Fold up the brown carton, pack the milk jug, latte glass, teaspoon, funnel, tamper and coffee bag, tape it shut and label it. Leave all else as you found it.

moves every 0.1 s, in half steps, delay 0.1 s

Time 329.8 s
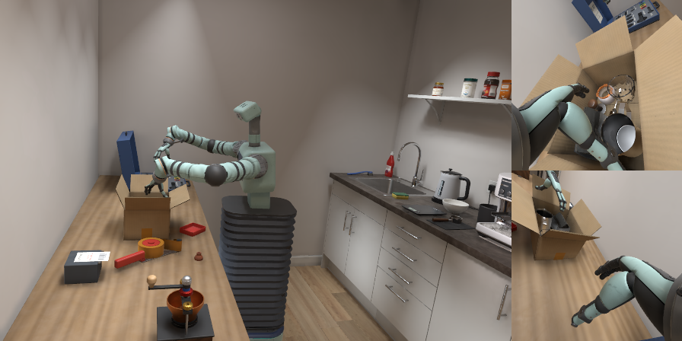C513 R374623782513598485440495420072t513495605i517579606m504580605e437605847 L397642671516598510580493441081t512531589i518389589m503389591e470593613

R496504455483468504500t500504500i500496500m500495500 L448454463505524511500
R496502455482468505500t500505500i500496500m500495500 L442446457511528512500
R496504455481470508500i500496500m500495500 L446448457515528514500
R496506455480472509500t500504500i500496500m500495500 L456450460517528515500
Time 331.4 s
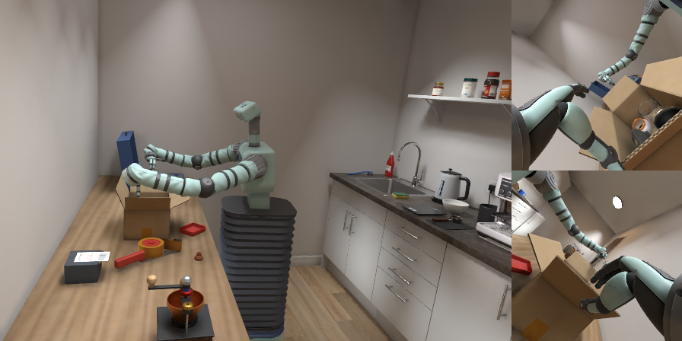C513 R370629743516578439519437425029t513515605i517557606m504556605e423623810 L383620642486582555521557421081t512531589i518389589m503389591e458610623

Rt500505500i500494500m500495500
Rt500505500i500493500m500495500
Rt500506500i500493500m500495500
Rt500506500i500493500m500495500
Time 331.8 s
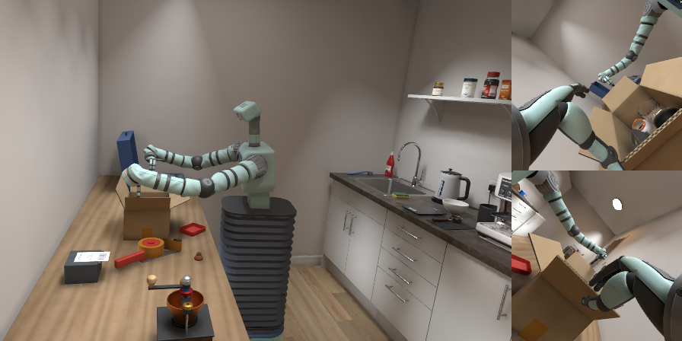C513 R370629743516577439520437425015t513521605i517549606m504549605e423624809 L383620642486582555521557420081t512531589i518389589m503389591e458610624

Rt500506500i500494500m500495500
Rt499506500i500495499m500495500 L503496505
Rt499506500
Rt500506500
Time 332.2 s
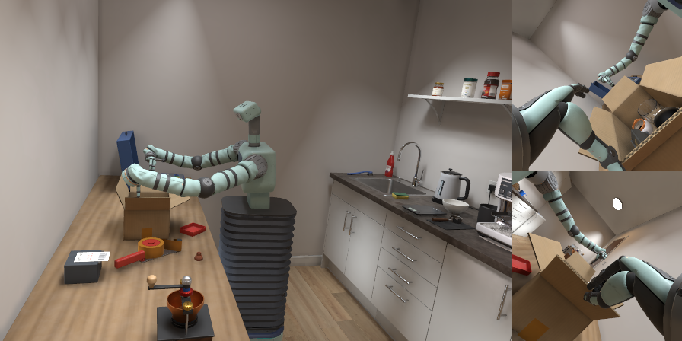C513 R370629743516577439519437425002t513529605i517542606m504543606e423624809 L383620642486582555521557420081t512531589i518389589m503389591e458610624

Rt500506500 L504496502
Rm500499500
R504514499t501508497i500495498m500497498 L502512503
R505542497t501511496i500493497m500496498 L502542506e494530516
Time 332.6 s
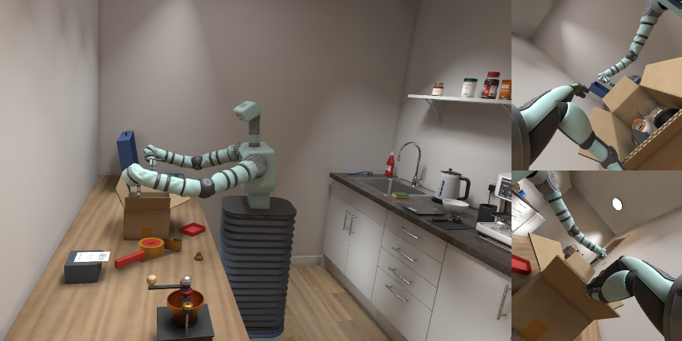C513 R370629743516577439519437425000t512533605i517542606m504542606e423624809 L383620642486582555521557420081t512531589i518389589m503389591e458610624

R505552489t501506498i500496499m500498499 L502552513e491542523
R506538481t501504499i499497499m500499500 L499538523e491536523
R512510468506500501500 L495514535496500501500e490526524
R516484455511500502500 L492488549492500498500e488514521
